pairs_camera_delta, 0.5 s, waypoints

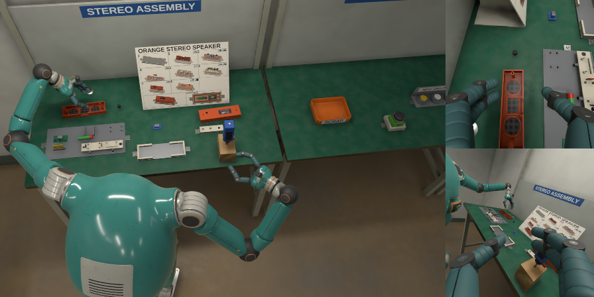R 52 51 1544, -80 -50 33, 54 -84 3, 40, tips 0 -31 146, 12 26 147, -12 26 147. L -617 -225 1820, 48 36 80, 16 86 -48, 67, tips 0 44 145, 12 -40 146, -12 -40 146. Base. Camera 1591, 5 -51 -86

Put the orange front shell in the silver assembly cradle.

R: grip=-5 thumb thumb_x=+0 thumb_y=+4 thumb_z=+0 index index_x=+0 index_y=+0 index_z=+0 middle middle_x=+0 middle_y=+0 middle_z=+0 | L: position x=-16 y=+8 z=+48 rotation rx=-2.8 ry=-9.3 rz=+2.7 grip=+1 thumb thumb_x=+0 thumb_y=-1 thumb_z=+0 index index_x=+0 index_y=+0 index_z=+0 middle middle_x=+0 middle_y=+0 middle_z=+0 | base forward=+0 left=+0 turn_left=+0.0
